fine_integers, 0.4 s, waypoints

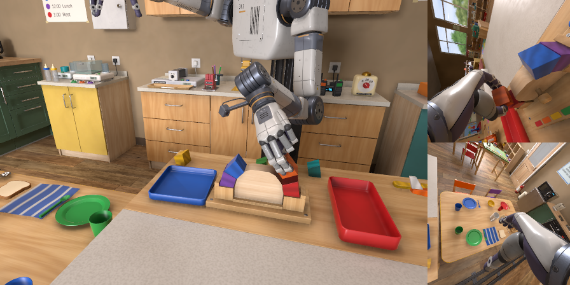R 625 7 458, 0 0 -100, 100 0 0, 96, tips 15 -12 123, 21 106 124, 4 106 125, -13 107 122, -28 104 102. L 415 499 126, -38 43 -82, -74 -67 -1, 39, tips 15 -19 124, 23 -73 126, 6 -73 125, -10 -43 56, -22 -42 50. Base. Camera 846 866 400, -50 -78 -38, -84 54 0
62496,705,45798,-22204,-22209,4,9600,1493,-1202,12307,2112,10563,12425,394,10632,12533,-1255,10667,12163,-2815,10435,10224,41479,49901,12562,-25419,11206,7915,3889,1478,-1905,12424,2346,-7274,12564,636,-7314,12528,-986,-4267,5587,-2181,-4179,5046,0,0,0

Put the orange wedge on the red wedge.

62486,701,45799,-22201,-22212,3,9600,1492,-1200,12307,2112,10562,12425,393,10631,12533,-1256,10666,12164,-2816,10434,10224,41312,50017,10968,-25379,11160,7904,2445,1599,-3698,12029,2252,-6367,12419,613,-6490,12311,-998,-4289,5578,-2144,-4181,5036,4,-4,1
